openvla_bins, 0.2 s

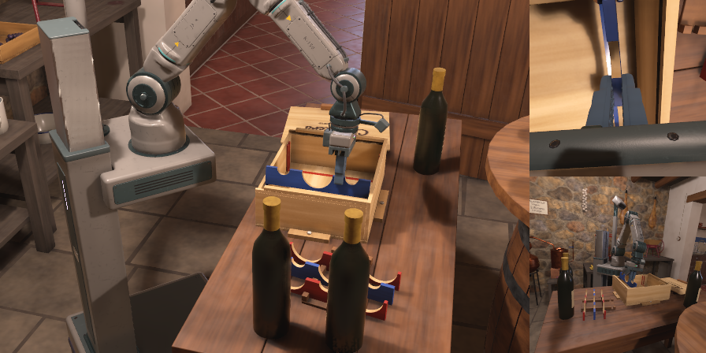R 177 4 1545, -5 93 36, -27 33 -90, 8. Base. Camera 913, 0 -86 -50

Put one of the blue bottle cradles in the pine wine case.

128 129 129 133 129 126 0 128 128 128
